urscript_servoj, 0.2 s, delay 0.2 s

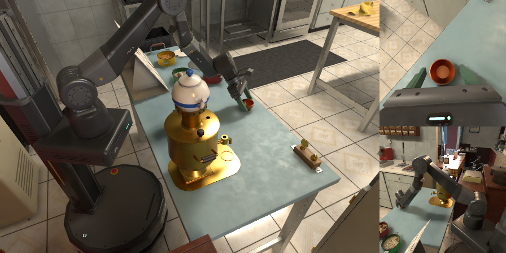R joints -36 65 78 -62 29 105, 671 295 30, 53 -14 -84, -26 -96 0, 84. Torso joints 435. Camera 567 -629 722, -14 72 -68, 99 15 -4
servoj([-0.6368, 1.1330, 1.3667, -1.0805, 0.5066, 1.8377])
rq_move(60)
set_torso([0.435])

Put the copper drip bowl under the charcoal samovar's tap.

servoj([-0.6362, 1.1345, 1.3620, -1.0737, 0.5086, 1.8292])
rq_move(145)
